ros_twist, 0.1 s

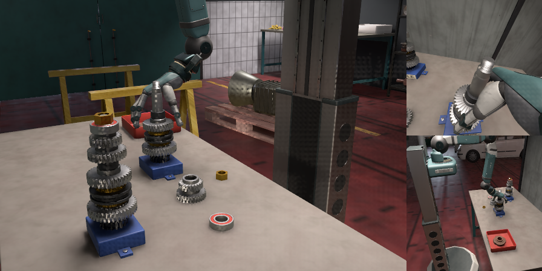R 518 -2 915, 23 35 -91, 83 -55 0, 96, tips 15 -11 123, 21 101 125, 3 102 125. Base. Camera 983 873 1201, -54 -78 -31, -82 58 -2

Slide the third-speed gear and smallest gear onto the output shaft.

twist: {linear: {x: -0.016, y: -0.025, z: 0.003}, angular: {x: 0.00, y: 0.00, z: -0.04}}
gripper: {position: 0.096}
thumb: {thumb_x: 0.000, thumb_y: 0.000, thumb_z: 0.000}
index: {index_x: 0.000, index_y: 0.000, index_z: 0.000}
middle: {middle_x: 0.000, middle_y: 0.000, middle_z: 0.000}
cmd_vel: {linear: {x: 0.000, y: 0.000}, angular: {z: 0.00}}
